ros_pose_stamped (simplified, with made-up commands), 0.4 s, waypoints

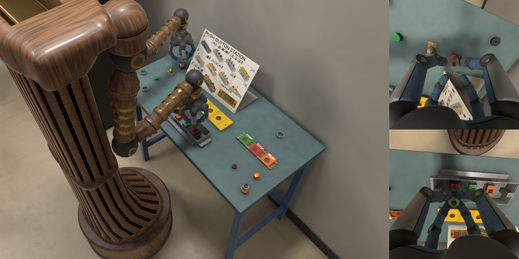R 400 -222 122, 0 -1 -100, 72 69 -1, 23, tips 0 -22 178, 21 0 179, 0 21 178, -21 0 179. L 708 217 88, 0 0 -100, 53 85 0, 49, tips 0 35 179, 35 0 179, 0 -34 179, -35 0 179. Base. Camera -374 -1039 1458, 43 45 -78, 73 -68 1
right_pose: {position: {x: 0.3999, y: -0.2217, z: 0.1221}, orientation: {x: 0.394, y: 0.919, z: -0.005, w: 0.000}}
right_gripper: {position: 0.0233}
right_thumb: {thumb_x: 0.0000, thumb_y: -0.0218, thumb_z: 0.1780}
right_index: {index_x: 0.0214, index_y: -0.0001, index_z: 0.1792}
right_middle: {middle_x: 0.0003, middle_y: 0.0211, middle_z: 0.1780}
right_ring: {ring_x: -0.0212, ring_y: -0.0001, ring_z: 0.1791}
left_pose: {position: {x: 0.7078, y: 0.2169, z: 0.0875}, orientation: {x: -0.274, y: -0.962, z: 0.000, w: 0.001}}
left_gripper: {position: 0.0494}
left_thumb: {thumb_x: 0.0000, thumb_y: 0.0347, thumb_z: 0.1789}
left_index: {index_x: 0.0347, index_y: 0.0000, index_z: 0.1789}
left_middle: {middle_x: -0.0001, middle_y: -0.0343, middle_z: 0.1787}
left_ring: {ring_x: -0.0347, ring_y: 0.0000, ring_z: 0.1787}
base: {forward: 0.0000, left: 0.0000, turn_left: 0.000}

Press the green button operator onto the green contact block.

right_pose: {position: {x: 0.4163, y: -0.1539, z: 0.1084}, orientation: {x: 0.421, y: 0.907, z: -0.002, w: -0.001}}
right_gripper: {position: 0.0086}
right_thumb: {thumb_x: 0.0000, thumb_y: -0.0070, thumb_z: 0.1699}
right_index: {index_x: -0.0044, index_y: -0.0001, index_z: 0.1648}
right_middle: {middle_x: 0.0003, middle_y: 0.0001, middle_z: 0.1660}
right_ring: {ring_x: 0.0037, ring_y: 0.0000, ring_z: 0.1646}
left_pose: {position: {x: 0.7081, y: 0.2174, z: 0.0872}, orientation: {x: -0.274, y: -0.962, z: 0.000, w: 0.001}}
left_gripper: {position: 0.0496}
left_thumb: {thumb_x: 0.0000, thumb_y: 0.0352, thumb_z: 0.1784}
left_index: {index_x: 0.0349, index_y: 0.0000, index_z: 0.1789}
left_middle: {middle_x: -0.0001, middle_y: -0.0346, middle_z: 0.1788}
left_ring: {ring_x: -0.0350, ring_y: 0.0000, ring_z: 0.1787}
